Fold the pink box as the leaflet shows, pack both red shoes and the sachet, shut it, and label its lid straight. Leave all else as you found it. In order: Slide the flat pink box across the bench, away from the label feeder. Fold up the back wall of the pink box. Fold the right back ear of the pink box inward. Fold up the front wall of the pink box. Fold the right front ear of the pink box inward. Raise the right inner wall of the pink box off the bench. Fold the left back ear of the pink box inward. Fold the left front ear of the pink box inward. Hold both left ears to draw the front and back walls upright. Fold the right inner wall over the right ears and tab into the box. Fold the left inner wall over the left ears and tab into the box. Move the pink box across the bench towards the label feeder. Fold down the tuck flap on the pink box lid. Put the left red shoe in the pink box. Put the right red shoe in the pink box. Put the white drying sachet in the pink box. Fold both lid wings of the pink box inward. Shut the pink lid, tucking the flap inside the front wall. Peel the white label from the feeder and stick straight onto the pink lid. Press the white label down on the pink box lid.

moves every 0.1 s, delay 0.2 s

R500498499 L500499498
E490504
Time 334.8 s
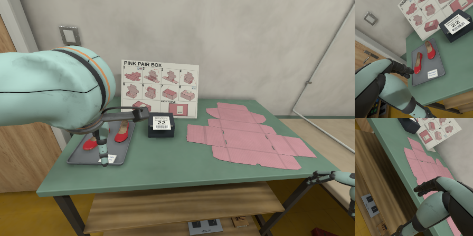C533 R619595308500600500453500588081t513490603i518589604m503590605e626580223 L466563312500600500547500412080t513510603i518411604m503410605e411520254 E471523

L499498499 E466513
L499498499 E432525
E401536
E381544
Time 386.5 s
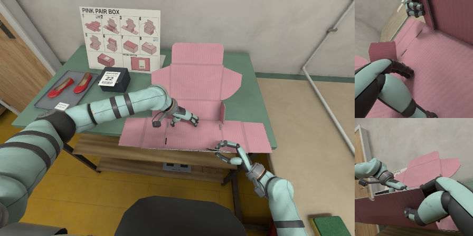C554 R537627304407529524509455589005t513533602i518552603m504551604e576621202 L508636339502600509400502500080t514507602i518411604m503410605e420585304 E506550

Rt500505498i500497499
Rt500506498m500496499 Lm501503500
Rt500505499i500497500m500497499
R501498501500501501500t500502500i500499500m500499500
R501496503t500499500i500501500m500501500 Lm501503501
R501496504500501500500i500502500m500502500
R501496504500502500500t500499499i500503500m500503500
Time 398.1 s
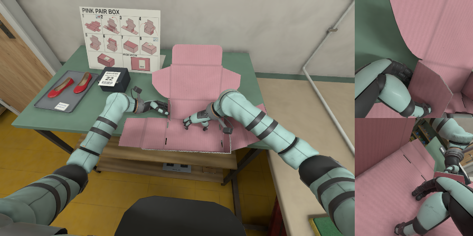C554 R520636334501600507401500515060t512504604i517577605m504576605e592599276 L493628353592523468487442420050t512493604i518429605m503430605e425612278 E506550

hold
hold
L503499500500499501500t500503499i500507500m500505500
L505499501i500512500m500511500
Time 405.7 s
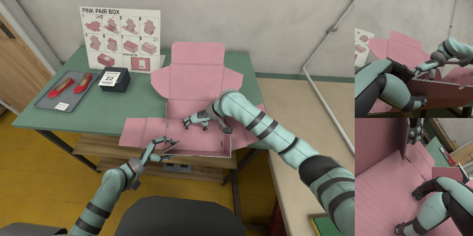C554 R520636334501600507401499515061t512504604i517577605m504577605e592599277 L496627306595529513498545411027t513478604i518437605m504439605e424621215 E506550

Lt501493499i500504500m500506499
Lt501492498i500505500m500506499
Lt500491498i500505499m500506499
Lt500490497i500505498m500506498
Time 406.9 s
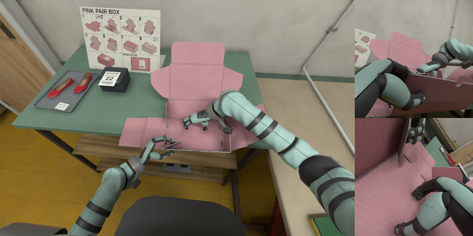C554 R520636334501600507401499515061t512504604i517577605m504577605e592599277 L496626308595528514500545411019t513474604i518442605m503444605e424621216 E506550

L461498500499495498500t500518500i500484500m500487500
L455488502t500516500m500490500
L460475507500500500500t500508500i500497500
L478469519495503498500t500501501i500503501
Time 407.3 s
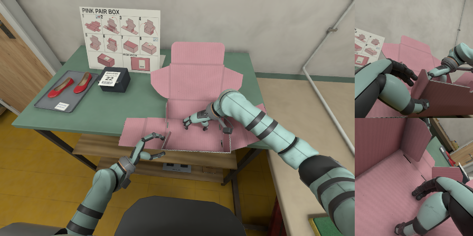C554 R520636334501600507401500515061t512504604i517578605m504577605e591599277 L484625309595526519506545411045t513488604i518428605m503432605e423620213 E506550

L500470532488505495500
L515476541483506493500i500502500
L523483545480506491500e464476586
L526486546478506491500e490484576
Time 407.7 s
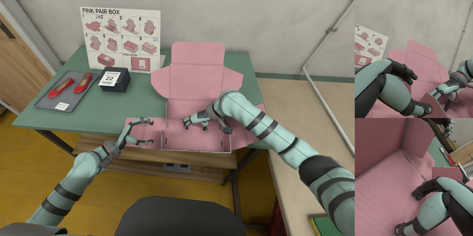C554 R521636334501600508401499515061t512504604i517577605m504577605e592599277 L479612319597523510502533406050t513492605i518429606m503429605e403614226 E506550

L527487546478507492500
L519491532484505495500
L508496513493502498500
hold
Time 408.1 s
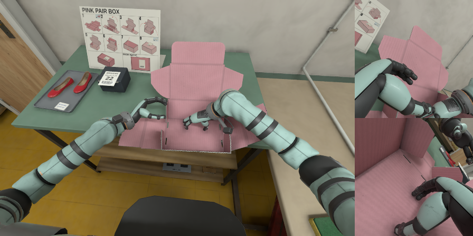C554 R520635334500600507401499515061t513504604i517577605m504577605e592599276 L490605338599511494494501400050t513492605i518429605m503429605e397606263 E506550

hold
hold
L501500500
Li500499500
Lt500507500i500491499m500496500
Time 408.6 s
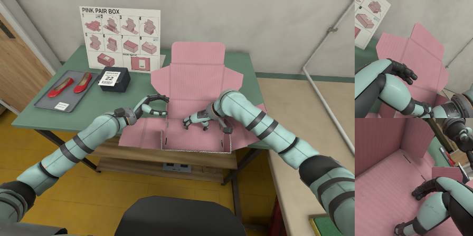C554 R520635334500600507401499515061t512504604i517577605m504577605e592599276 L490605339599510494494499400050t513492605i518429605m503429605e398606264 E506550

Lt500521497i500477494m500484497
Lt498531491i500468489m500473493
Lt498531486i500470486m500468488
Lt499520487
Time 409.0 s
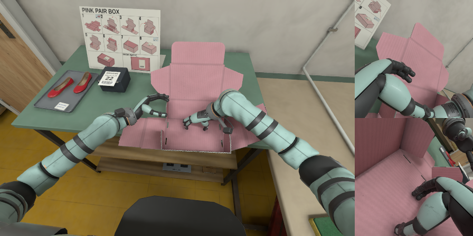C554 R520635334500600507401499515061t512504604i517577605m504577605e592599276 L490606339599510494494499400075t513505604i518414602m503420604e398606264 E506550

Lt501510491m500486492
hold
Lt501501498
Le503503497
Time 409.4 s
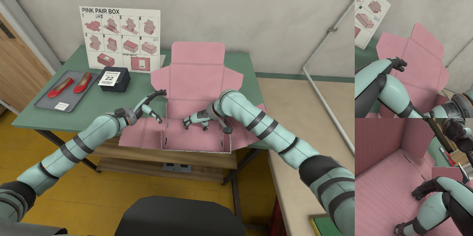C554 R520635334500600507401499515061t512504604i517577605m504577605e592599276 L490606339599510494494499400080t512530590i518390590m503391593e398606264 E506550

Lm500499499e512513491
Le521520486
Le526522484
Le527520486
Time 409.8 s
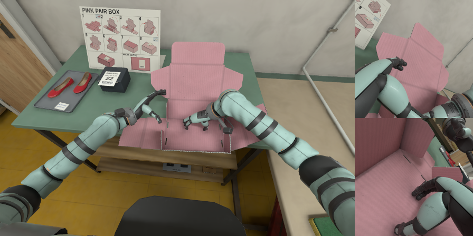C554 R520635334500600507401499515061t512504604i517577605m504577605e592599276 L490606339599511493493499400080t513531589i518390590m503389591e400608262 E506550

hold
hold
hold
L509509505497499500500
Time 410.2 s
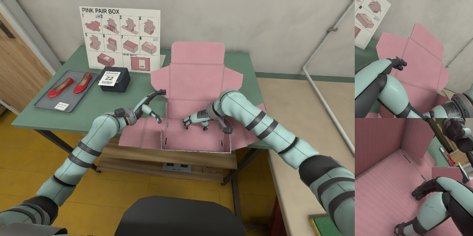C554 R520635334501600507401499515061t512504604i517577605m504577605e592599276 L490606339599511494494499400080t513531589i518390590m503389591e409616257 E506550

L516518508494499500500
L513517502490499501500
L506511493488499501500
L501504486
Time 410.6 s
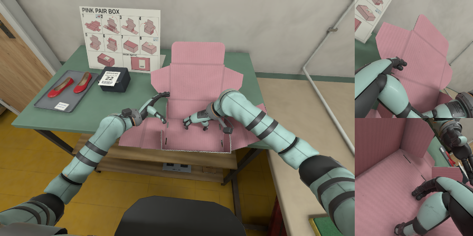C554 R520635334500600507401499515061t512504604i517577605m504577605e592599276 L494611341599510494494493400080t513531589i518390590m503389591e412617258 E506550

L500499482500500500500e500504483
L500498480
L499499480m498502501
L499501480499500500500m497502501
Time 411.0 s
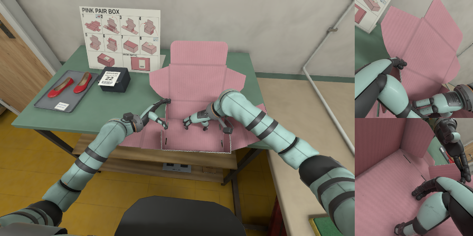C554 R520636334501600507401499515061t512504604i517577605m504577605e592599276 L495613335599510494495486401080t513531589i518390590m506388590e412618254 E506550

L499502482498500500500
L499504489502501500500
L500506496506501500500m495501501
L499507500508501499500
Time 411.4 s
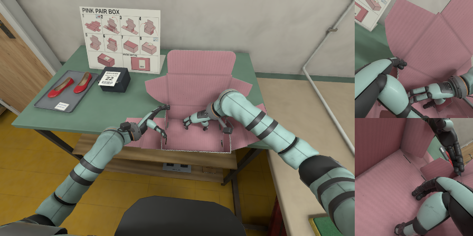C554 R520636334501600507401499515061t512504604i517577605m504577605e592599277 L494613327599511494495488401080t513531589i518390590m506389590e410619246 E506550

L499506500508501499500m494501501
L499504501505501500500
L499503501501500500500m493500500
Lt497500500
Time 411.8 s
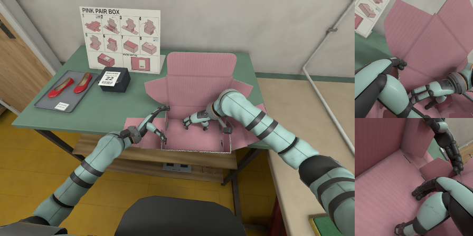C554 R520636334501600507401499515061t512504604i517577605m504577605e592599277 L494615327599510494494499400080t515531589i518390590m505390591e409618245 E506550

hold
Lt496500500m493500500
Lt496497504i500505504m496503503
L500502501500500500500t496491508i500510508m498509507
L500502501500501499500t496488509i500513509m498512509
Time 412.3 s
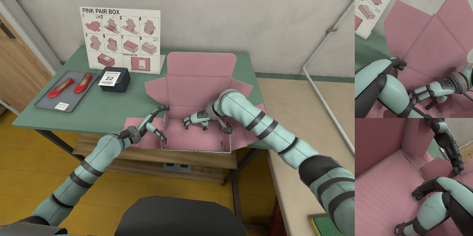C554 R520636334501600508401499515061t512504604i517577605m504577605e592599277 L494615327599511494494500400080t516531589i518390590m505390591e409618246 E506550

L500502502501501499500i500514509m498513509
L500502502t496494504i500513508m498513508
L500502502501500500500t495496502i500512506m498514506
L500502501502500500500t495496502i500513503m498515503
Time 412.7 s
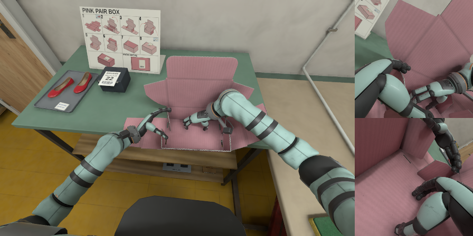C554 R520636334501600507401499515061t512504604i517577605m504577605e592599277 L493615327599511494494501400080t517521597i518403600m505399600e409618246 E506550

L501502501t494495503i500510502m498514502
L501502501502500499500t493493503i500505500m498510501
L500502501t494493503i500501500
L500502501502501500500t495490502
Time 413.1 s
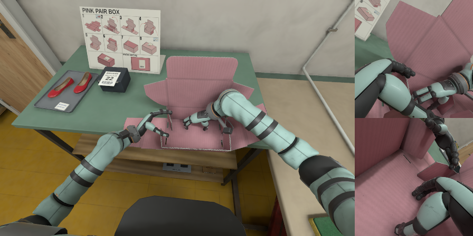C554 R520636334501600507401499515061t512504604i517577605m504577605e592599277 L493616328599511494494502400080t519515601i518419606m505413604e409618246 E506550

L500502502t495499500i500501500m499501500
L500502502502500500500t495496501i500504500m499505500
hold
L500502501502500500500i500502500
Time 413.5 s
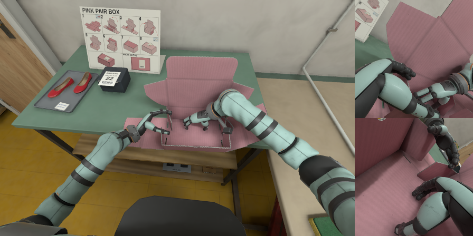C554 R520636334501600507401499515061t512504604i517577605m504577605e592599277 L492616328599510493493505400074t518506605i518420606m505417605e410618246 E506550

Lt495498500
L500502502502500500500
hold
L499502502502500500500
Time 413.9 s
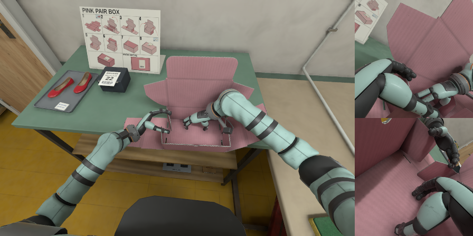C554 R520636334501600507401499515061t512504604i517577605m504577605e592599277 L492616329599511494493507401068t519503606i518423606m505421605e411619246 E506550

hold
L500502502502500499500
L500502502
L500502501502500500500t494501500
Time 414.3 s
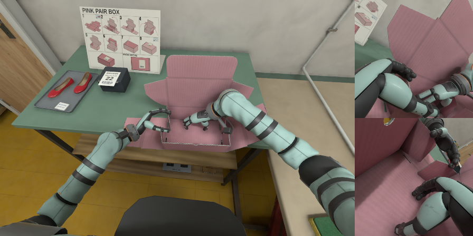C554 R520636334501600507401499515061t512504604i517577605m504577605e592599277 L492616330599511494493509401066t519501606i518423606m505422605e412619246 E506550

L499502502502500500500
L499503502502500500500
L500502502502500500500
L500502502502500500500
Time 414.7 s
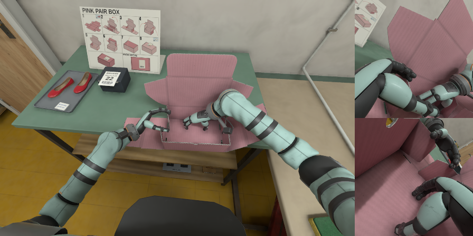C554 R520636334501600508401499515061t512504604i517577605m504577605e592599277 L491616330599510494493512401065t519501606i518423606m505422605e413620246 E506550

L499503502502500500500
L499503502502500500500
L500503502502500500500
hold
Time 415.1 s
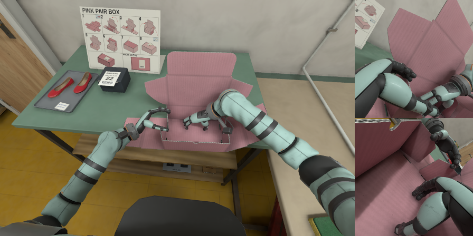C554 R520636334501600508401499515061t512504604i517577605m504577605e592599277 L491616331599510494492514401065t519500606i518423606m506422605e414620246 E506550

L500502501501500500500
hold
hold
R503480500
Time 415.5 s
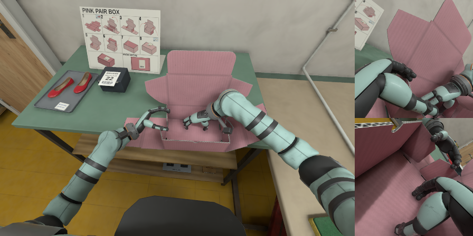C554 R520636334501600508401499515061t512504604i517577605m504577605e592599277 L491617331599511493492516402064t519499606i518423606m506422605e415621246 E506550

R505453500t501497500i501501500m500501500
R510439499t501495500i500503500m500503500
R518439497499501501500t500495500i500504500m500504500e521470509
R532448494497504506500t500496500
